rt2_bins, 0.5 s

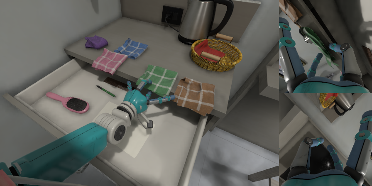R 484 -206 349, 93 25 -26, 25 7 97, 18, tips 0 -16 123, 96 0 109, 0 16 123, -96 0 108. L 455 187 121, 99 -3 -13, -14 -16 -98, 28, tips 0 21 123, 96 0 108, 0 -21 123, -92 0 112. Base. Head 31 49. Camera 143 41 482, 56 34 -75, 52 -85 0

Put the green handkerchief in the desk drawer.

0 128 128 128 128 128 128 220 128 128 128 128 128 128 128 128 128 128 128 128 129 128 129 128 128 128 218 128 124 128 128 128 128 128 132 128 128 128 128 128 128 128 128 128
